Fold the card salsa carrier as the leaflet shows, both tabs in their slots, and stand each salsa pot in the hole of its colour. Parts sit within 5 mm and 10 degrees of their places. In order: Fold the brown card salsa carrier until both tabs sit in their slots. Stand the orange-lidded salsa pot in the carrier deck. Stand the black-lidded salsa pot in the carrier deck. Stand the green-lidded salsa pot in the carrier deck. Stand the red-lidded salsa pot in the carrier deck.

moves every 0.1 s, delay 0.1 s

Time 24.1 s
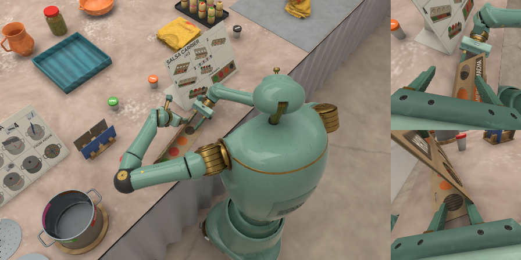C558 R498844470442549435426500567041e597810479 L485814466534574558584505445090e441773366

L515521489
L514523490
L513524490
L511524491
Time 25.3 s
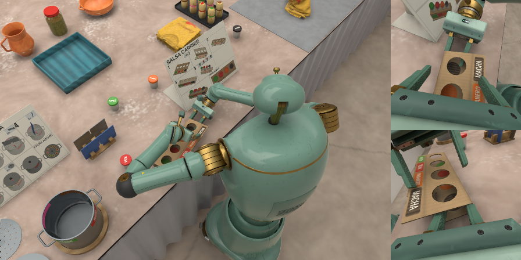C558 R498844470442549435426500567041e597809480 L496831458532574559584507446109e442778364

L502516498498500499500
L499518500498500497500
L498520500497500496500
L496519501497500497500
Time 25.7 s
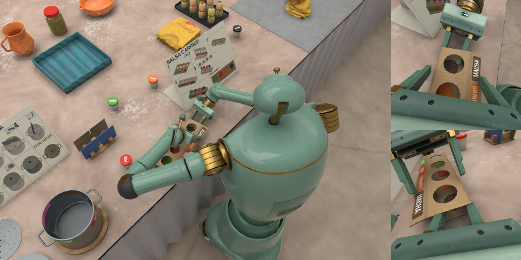C558 R498844470442549435426500567041e597810479 L497835457535573558584503446109e443781364

L494517503497500499500
L488513506498500500497
L487511508498500500481
L488508507499499501500
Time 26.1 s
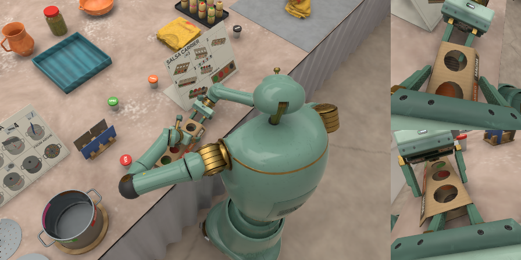C558 R498844470441548435426500567041e597810479 L496840458540574555584495446098e443783365

L496506502499499500490
L497505501499499500490
L499504500499500500490
L500504499499500500490
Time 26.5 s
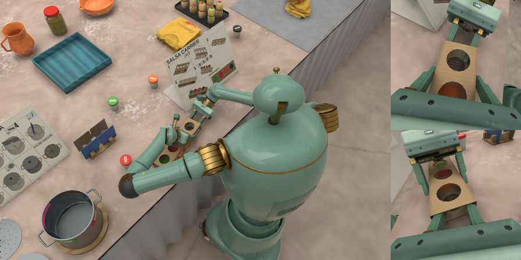C558 R498844470441549435426500567042e597809479 L493841460540574555584495446083e443783365

L501504499499500500490
L501504499499500499490
L501503499498500499490
hold
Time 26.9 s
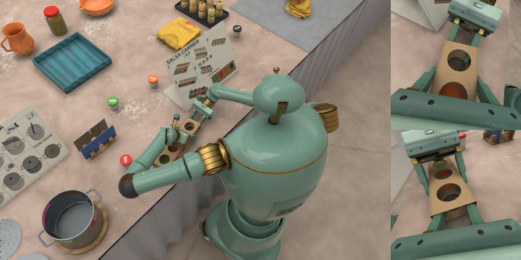C558 R498844470441549435426500567042e597809479 L493841460539574555584495446082e443783365

hold
R502511501500500500500 L502505498500500502507
R502511501497500503500 L503506498501500504500
R502510501495500504500 L503506498502500504500
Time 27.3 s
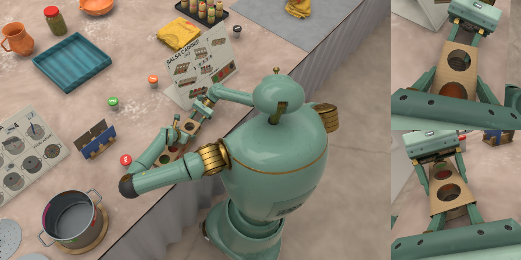C558 R498844470440546434426500567042e597810479 L494841460538574556584498446082e443783365

R502511501496500503500 L503506498502500504500
R502511501499500501500 L502506498501500503500
R502511500501500499500 L503506498501500503500
R502511500 L503506498500500502507
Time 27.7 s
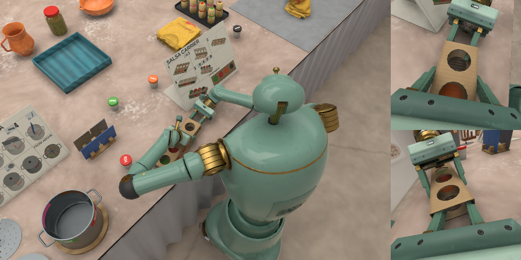C558 R498844471437536431426500567042e596812477 L494841460534574558584504446083e444784365

hold
hold
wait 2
R503506502 L502505498499501500490
R505501504
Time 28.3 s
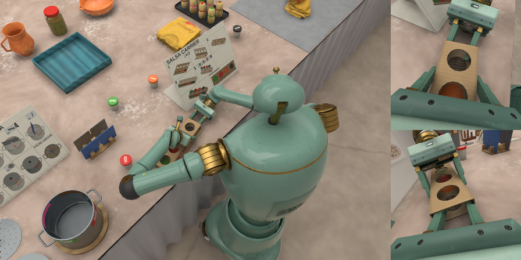C558 R498844471437536431426500567042e596812477 L494842460533574559585505447083e444784364

R507498510 L502504499
R509496514 L501503499499501500514
R506497510
hold
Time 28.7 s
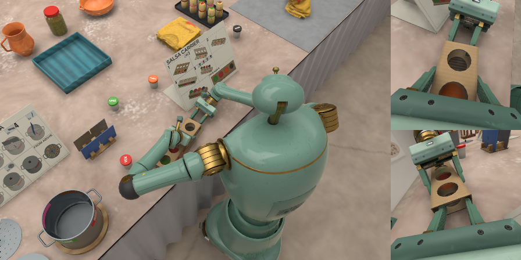C558 R501844474438538432426500567042e599811479 L494842460533574559584505447084e444784364

R500499500 L500500500
R501499501 L500498500
R505496506 L500490500
R509490511500500500503 L499479501
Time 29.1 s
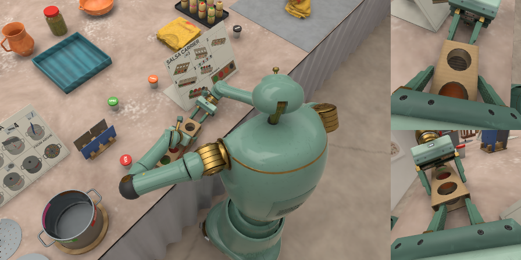C558 R501843475438539432426500567042e599811480 L494842460533574558584505446096e444784364

R511477513500500499500 L494469506500498500500
R511464512501500499506 L487464513501497499497
R513459514503500498500 L477466522501495498500
R516459516504499496508 L470472530502493498500
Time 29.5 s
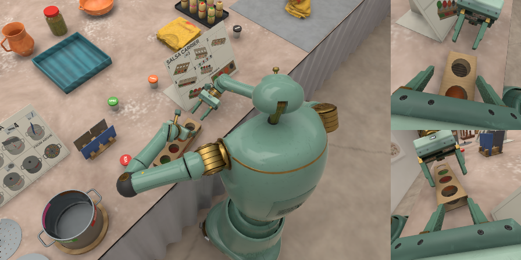C558 R505833481438540432426500567051e604808485 L491830462532574560585505448093e442779365

R518459517505499495500 L466474533503492498500
R518459517505500495508 L465474533503492499497
R518459517505500495500 L465474533502492499500
R518459517505499495508 L465474534502492499500
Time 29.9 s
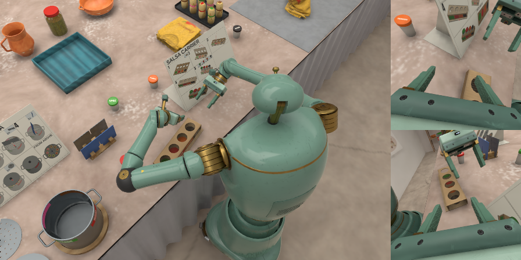C558 R513815488441549436426500568067e611798494 L477818476528571565591503458090e441781371

R518459517505499495500e507471514 L466474534503492498500
R518459517505500496507 L466474533503492498497
R517461516505500496500 L465474533503492499500
R515464515505499496503 L465474533503492499500
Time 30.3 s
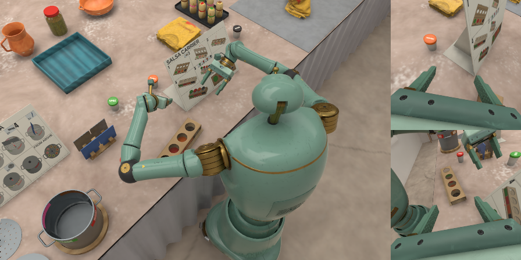C558 R520798496445558440426500568082e615785500 L462807491522568570595501468087e442784382

R512473512504499496500 L466476531502492499500
R508482508 L469478529502492499500
R504491503501500499500 L476483523502494500500
R502497501 L483488516502496500497
